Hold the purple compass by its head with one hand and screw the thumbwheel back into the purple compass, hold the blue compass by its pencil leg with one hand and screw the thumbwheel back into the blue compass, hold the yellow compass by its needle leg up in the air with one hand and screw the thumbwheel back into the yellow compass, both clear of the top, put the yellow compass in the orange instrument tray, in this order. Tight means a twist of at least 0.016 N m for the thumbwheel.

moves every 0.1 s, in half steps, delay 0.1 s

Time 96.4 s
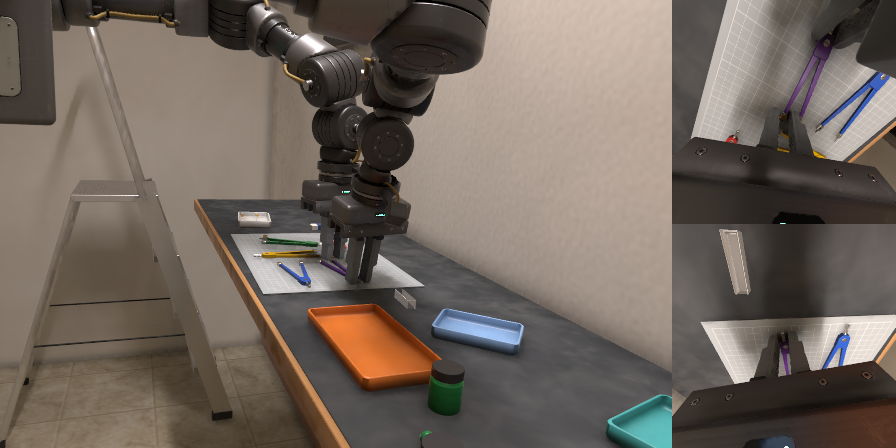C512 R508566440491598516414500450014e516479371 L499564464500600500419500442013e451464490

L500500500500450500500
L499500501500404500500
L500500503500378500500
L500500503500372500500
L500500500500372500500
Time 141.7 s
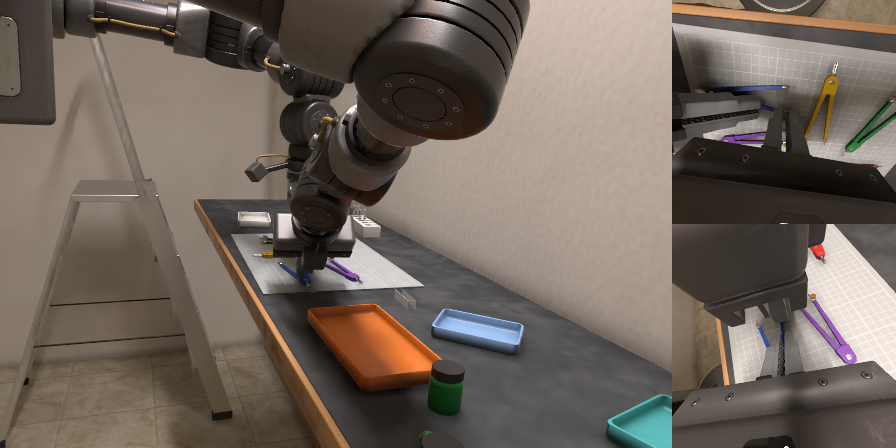C512 R488564448487567573598500517005e514491342 L486563458500600500480500598007e448473499

L500500500500574500500e505478494
L500500500500612500500
L500500500501626501500
L500500500501630501500e506466484
L500500500500630500500
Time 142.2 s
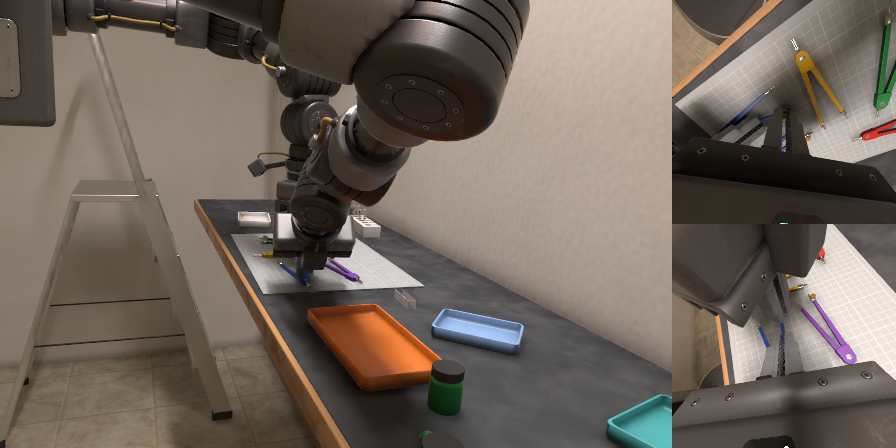C512 R488564448487567573599500517005e514491342 L486563457500600500553500585006e449469498

L499500501500630500500e504462487
L499500501500628500500
L501500501501630499500
L501500501501628499500e502478489
L501500501501630499500e501492496
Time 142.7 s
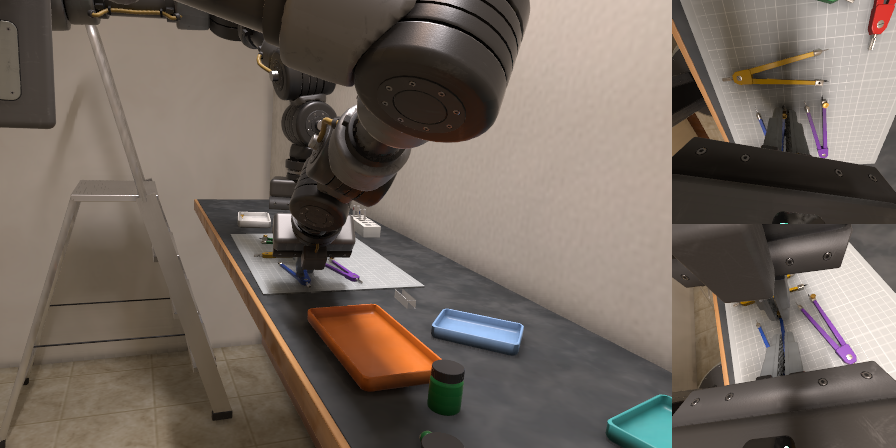C512 R488564448488567573599500517005e514491342 L486563457500600500599500489006e450460494

L501500501500630500500e500502503
L500500500500630500500e500502500
L500500500500630500500e500498500
L500500500501630499500e500500500
L500500500500628500500e500500500
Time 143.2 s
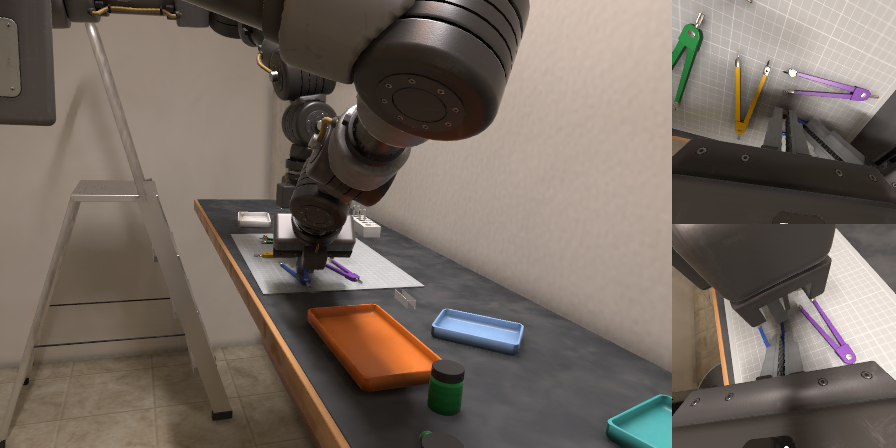C512 R488564448488567573599500517005e514491342 L486563457500600500533500405006e450459493

L500500500500602500500e500504500
L501500501500554500500
hold
hold
hold
